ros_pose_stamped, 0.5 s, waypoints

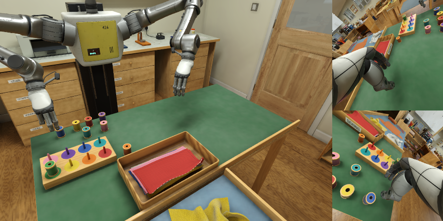R 509 -343 863, 0 0 -100, 100 0 0, 44, tips 14 20 134, 26 81 136, 7 81 136, -11 43 71. L 628 216 937, 0 0 -100, -64 77 0, 50, tips 13 -18 134, 25 -84 135, 7 -83 135, -11 -84 131. Base. Camera 1289 -303 1360, -69 47 -55, 54 84 4
right_pose: {position: {x: 0.5088, y: -0.3427, z: 0.8631}, orientation: {x: 0.708, y: 0.706, z: 0.002, w: 0.002}}
right_gripper: {position: 0.0441}
right_thumb: {thumb_x: 0.0136, thumb_y: 0.0204, thumb_z: 0.1339}
right_index: {index_x: 0.0257, index_y: 0.0806, index_z: 0.1358}
right_middle: {middle_x: 0.0070, middle_y: 0.0808, middle_z: 0.1356}
right_ring: {ring_x: -0.0105, ring_y: 0.0434, ring_z: 0.0710}
left_pose: {position: {x: 0.6280, y: 0.2163, z: 0.9368}, orientation: {x: -0.341, y: 0.940, z: 0.000, w: 0.001}}
left_gripper: {position: 0.0497}
left_thumb: {thumb_x: 0.0132, thumb_y: -0.0178, thumb_z: 0.1340}
left_index: {index_x: 0.0248, index_y: -0.0841, index_z: 0.1352}
left_middle: {middle_x: 0.0067, middle_y: -0.0834, middle_z: 0.1353}
left_ring: {ring_x: -0.0112, ring_y: -0.0839, ring_z: 0.1313}
base: {forward: 0.0000, left: 0.0000, turn_left: 0.000}

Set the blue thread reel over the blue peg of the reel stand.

right_pose: {position: {x: 0.4652, y: -0.3328, z: 0.8311}, orientation: {x: 0.706, y: 0.708, z: 0.000, w: -0.003}}
right_gripper: {position: 0.0445}
right_thumb: {thumb_x: 0.0137, thumb_y: 0.0203, thumb_z: 0.1338}
right_index: {index_x: 0.0259, index_y: 0.0815, index_z: 0.1357}
right_ring: {ring_x: -0.0105, ring_y: 0.0434, ring_z: 0.0711}
left_pose: {position: {x: 0.6283, y: 0.2168, z: 0.9371}, orientation: {x: -0.341, y: 0.940, z: -0.001, w: 0.001}}
left_gripper: {position: 0.0496}
left_thumb: {thumb_x: 0.0131, thumb_y: -0.0179, thumb_z: 0.1340}
left_index: {index_x: 0.0249, index_y: -0.0842, index_z: 0.1352}
left_middle: {middle_x: 0.0066, middle_y: -0.0839, middle_z: 0.1353}
left_ring: {ring_x: -0.0112, ring_y: -0.0845, ring_z: 0.1318}
base: {forward: -0.0005, left: -0.0006, turn_left: 0.000}
